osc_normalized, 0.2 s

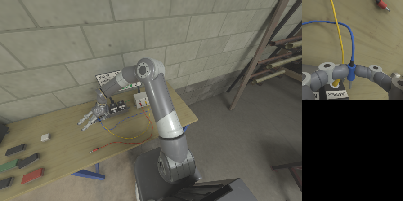R 539 381 119, -9 43 -90, -43 80 42, 8, tips 0 -19 156, 30 126 156, 0 13 159, -30 126 155. Base. Camera 13 130 833, 62 -23 -75, -34 -94 0

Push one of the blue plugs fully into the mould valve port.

[0.015, -0.104, -0.044, 0.060, 0.028, -0.214, 1.00, 0.000, 0.000, 0.000, 0.000, 0.000, 0.000, 0.000, 0.000, 0.000, 0.000, 0.000, 0.000, 0.000, 0.000, 0.000]
